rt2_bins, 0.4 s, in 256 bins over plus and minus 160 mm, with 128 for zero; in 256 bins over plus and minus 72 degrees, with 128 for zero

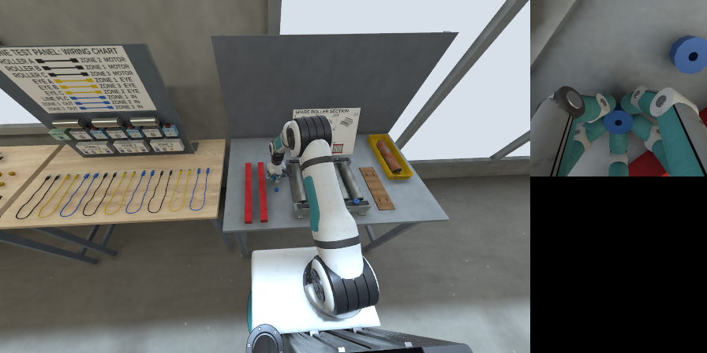R 648 85 22, 0 0 -100, 21 98 0, 20, tips 0 -19 147, 17 -6 147, 10 15 147, -11 15 147, -18 -5 147. Base. Camera 18 183 886, 60 -3 -80, -6 -100 0

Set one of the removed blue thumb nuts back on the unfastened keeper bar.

0 129 128 177 128 128 144 246 128 128 128 128 128 128 128 128 128 128 128 128 128 128 128 128 128 128
